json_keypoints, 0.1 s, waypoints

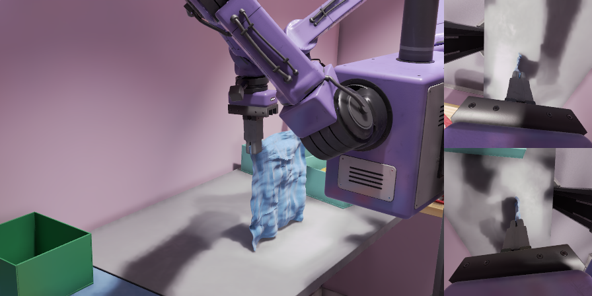R 364 -110 239, -7 -1 -100, -99 -9 7, 2. L 346 86 240, -7 -1 -100, 99 9 -7, 2. Base. Camera -424 1126 625, 61 -74 -29, -77 -64 2
{"right": {"points": [372.0, -109.1, 359.2, 374.6, -109.3, 238.7, 352.8, -111.2, 240.2]}, "left": {"points": [354.3, 86.8, 359.3, 357.1, 87.1, 238.9, 335.3, 85.1, 240.4]}, "base": [0.0, 0.0, 0.000]}

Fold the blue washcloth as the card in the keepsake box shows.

{"right": {"points": [410.3, -106.0, 320.2, 402.4, -106.9, 200.1, 382.7, -108.6, 203.1]}, "left": {"points": [393.1, 89.9, 320.5, 385.4, 89.6, 200.4, 365.7, 87.8, 203.3]}, "base": [0.0, 0.0, -0.001]}
